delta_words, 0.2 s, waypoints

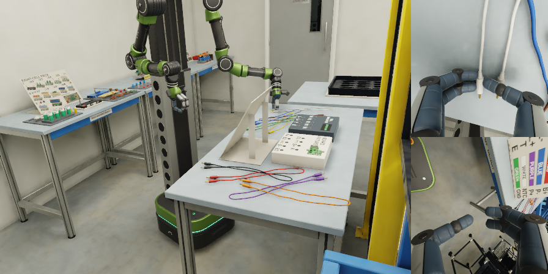R -155 499 1686, 37 84 -40, 57 -55 -61, 18, tips 0 -19 130, 12 17 131, -12 17 131. L 417 646 2054, -4 100 -1, -6 -2 -100, 8, tips 0 14 128, 12 -11 130, -12 -11 131. Base. Camera 1505, -3 36 93, 100 7 0

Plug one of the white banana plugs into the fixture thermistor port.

R right 0 tipaway 0 open 1t500500500i500500500m500500500 L left 1 down 4 away 1 tipaway 0 close 8t500494497i500503498m500505497 B500500500
